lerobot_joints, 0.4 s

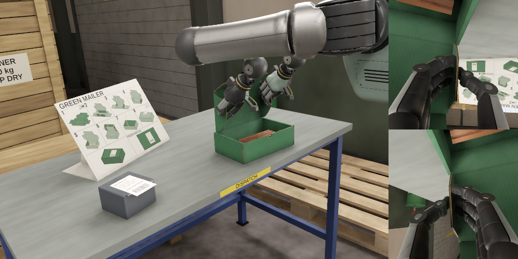R joints 92 25 -103 110 -83 -43 99, 604 -116 171, 65 -12 -75, 20 98 2, 0, tips 0 -9 144, 23 5 146, 0 6 146, -23 8 147. L joints 84 28 -93 109 -81 -48 84, 615 108 168, 66 6 -75, -10 99 -2, 0, tips 0 10 144, 23 -3 146, 0 -5 146, -23 -8 146. Torso joints 763. Base. Camera -346 906 541, 78 -54 -33, -59 -80 -8
{"right_j1.pos": 92.3, "right_j2.pos": 24.6, "right_j3.pos": -102.9, "right_j4.pos": 109.9, "right_j5.pos": -83.0, "right_j6.pos": -43.5, "right_j7.pos": 99.0, "right_grip.pos": 0, "right_thumb_x.pos": 0.0, "right_thumb_y.pos": -9.4, "right_thumb_z.pos": 144.5, "right_index_x.pos": 23.0, "right_index_y.pos": 4.6, "right_index_z.pos": 145.7, "right_middle_x.pos": 0.0, "right_middle_y.pos": 6.2, "right_middle_z.pos": 146.1, "right_ring_x.pos": -23.0, "right_ring_y.pos": 7.9, "right_ring_z.pos": 146.9, "left_j1.pos": 84.3, "left_j2.pos": 28.5, "left_j3.pos": -93.2, "left_j4.pos": 108.7, "left_j5.pos": -81.0, "left_j6.pos": -48.1, "left_j7.pos": 84.1, "left_grip.pos": 0, "left_thumb_x.pos": 0.0, "left_thumb_y.pos": 10.4, "left_thumb_z.pos": 144.5, "left_index_x.pos": 23.0, "left_index_y.pos": -3.2, "left_index_z.pos": 146.0, "left_middle_x.pos": 0.0, "left_middle_y.pos": -5.2, "left_middle_z.pos": 146.5, "left_ring_x.pos": -23.0, "left_ring_y.pos": -7.6, "left_ring_z.pos": 146.2, "t1.pos": 763.5, "forward.pos": 0.0, "left.pos": 0.0, "turn_left.pos": 0.0}

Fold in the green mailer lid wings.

{"right_j1.pos": 97.8, "right_j2.pos": 18.4, "right_j3.pos": -109.8, "right_j4.pos": 107.0, "right_j5.pos": -83.8, "right_j6.pos": -37.9, "right_j7.pos": 109.8, "right_grip.pos": 0, "right_thumb_x.pos": 0.0, "right_thumb_y.pos": 5.5, "right_thumb_z.pos": 137.1, "right_index_x.pos": 23.0, "right_index_y.pos": -0.1, "right_index_z.pos": 143.7, "right_middle_x.pos": 0.0, "right_middle_y.pos": -0.3, "right_middle_z.pos": 143.0, "right_ring_x.pos": -23.0, "right_ring_y.pos": -1.8, "right_ring_z.pos": 143.1, "left_j1.pos": 90.7, "left_j2.pos": 22.9, "left_j3.pos": -101.0, "left_j4.pos": 106.6, "left_j5.pos": -83.4, "left_j6.pos": -44.2, "left_j7.pos": 96.9, "left_grip.pos": 0, "left_thumb_x.pos": 0.0, "left_thumb_y.pos": -4.4, "left_thumb_z.pos": 137.6, "left_index_x.pos": 23.0, "left_index_y.pos": 2.7, "left_index_z.pos": 143.3, "left_middle_x.pos": 0.0, "left_middle_y.pos": 2.8, "left_middle_z.pos": 143.1, "left_ring_x.pos": -23.0, "left_ring_y.pos": -0.7, "left_ring_z.pos": 143.8, "t1.pos": 761.5, "forward.pos": 0.0, "left.pos": 0.0, "turn_left.pos": 0.0}
